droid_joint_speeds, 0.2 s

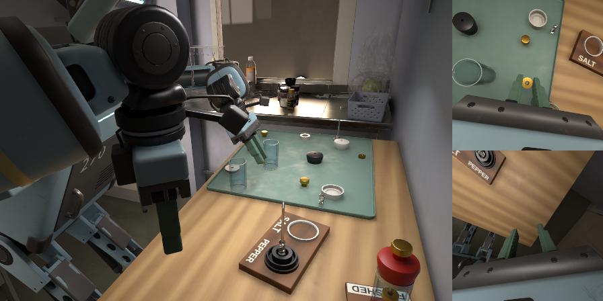R joints 140 67 -86 111 -74 108 -162, 438 -351 1041, 0 0 -100, 49 -87 0, 39. L joints 117 44 -87 129 -121 84 74, 493 141 907, 49 -10 -87, -20 -98 0, 20. Torso joints 361. Base. Camera 579 -619 1272, -22 89 -41, 98 21 -5

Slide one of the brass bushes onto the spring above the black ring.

[0.02, -0.01, 0.01, 0.00, 0.01, 0.01, 0.01, 0.65, 0.25, -0.75, 0.05, -0.44, 0.23, 0.17, 0.15, 0.87, -0.006, 0.000, 0.000, 0.00]
